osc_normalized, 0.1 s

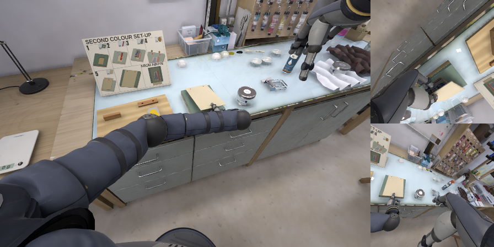R 537 -151 422, 0 0 -100, 100 0 0, 96, tips 15 -12 123, 21 106 124, 4 106 125, -13 107 122, -28 104 102. L 682 35 88, 86 51 -3, 1 5 100, 0, tips 15 -41 124, 24 -53 125, 6 -53 124, -10 -43 56, -22 -42 51. Base. Camera 124 19 619, 61 16 -77, 26 -97 0

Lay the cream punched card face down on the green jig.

[0.000, 0.000, 0.000, 0.000, 0.000, 0.000, -1.00, 0.000, 0.000, 0.000, 0.000, 0.000, 0.000, 0.000, 0.000, 0.000, 0.000, 0.000, 0.000, 0.000, 0.000, 0.000, 0.000, 0.000, 0.000, 0.000, 0.000, 0.000, 1.00, 0.000, 0.000, 0.000, 0.000, 0.000, 0.000, 0.000, 0.000, 0.000, 0.000, 0.000, 0.000, 0.000, 0.000, 0.000, 0.000, 0.000, 0.000]
